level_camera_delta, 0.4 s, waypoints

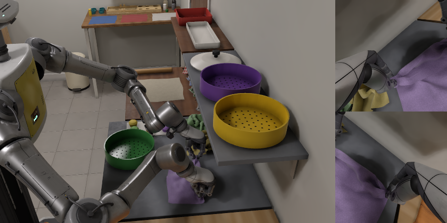R 101 884 831, 0 100 0, 99 0 10, 0, tips 17 43 134, 19 59 135, 7 49 67, -11 47 60. L 93 884 1043, 0 100 0, -100 0 1, 0, tips 18 -44 133, 18 -60 134, 7 -48 68, -12 -47 60. Base. Camera 919, -1 54 84, 100 3 0

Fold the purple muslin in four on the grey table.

R495509500500504500500t502516494i502486494m500499501r500500500 L501509501500499500501t501487495i502513495m500500501r500500500 B499500500
